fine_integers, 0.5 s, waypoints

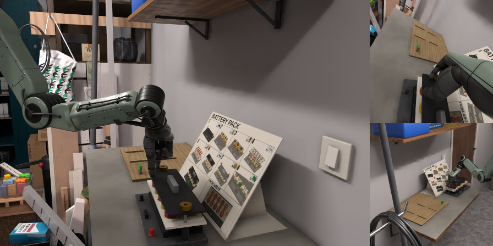R 315 -479 117, 0 0 -100, 93 36 0, 20, tips 20 26 149, 21 79 149, 8 53 90, -13 49 80. Base. Camera -422 -1006 453, 85 49 -20, 50 -87 2
31504,-47906,11684,-17816,-25848,7,2035,1963,2628,14882,2080,7891,14942,806,5255,8954,-1329,4856,7971,0,0,0

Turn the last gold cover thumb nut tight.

33822,-50725,11484,-17897,-25799,-35,2502,1884,2673,14878,1839,8876,14983,797,5242,8943,-1329,4855,7981,6,0,-2
